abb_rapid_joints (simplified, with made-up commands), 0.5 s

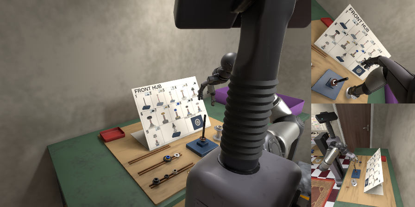R joints 148 102 76 119 -102 -103 31, 357 -403 251, 0 0 -100, 94 -34 0, 67, tips 12 -1 104, 20 79 105, 5 79 105, -8 33 55. Torso joints 733. Base. Camera -52 297 549, 67 -65 -37, -70 -72 -1
MoveAbsJ [148.2,102.3,75.9,119.2,-101.9,-103.0,31.2], v10, fine, tool0;
g_MoveTo 66.8;
Set_thumb [12.3,-0.5,104.1];
Set_index [20.3,79.2,105.3];
Set_middle [5.3,78.7,104.8];
Set_ring [-8.1,33.5,55.1];
Set_torso [733.2];
Set_base [0.0,0.0,0.0];

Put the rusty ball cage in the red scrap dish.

MoveAbsJ [144.4,119.0,74.4,116.9,-95.2,-89.4,25.8], v150, fine, tool0;
g_MoveTo 67.1;
Set_thumb [12.1,-0.4,104.1];
Set_index [20.3,79.0,105.3];
Set_middle [5.3,78.8,104.8];
Set_ring [-8.2,33.6,54.5];
Set_torso [730.8];
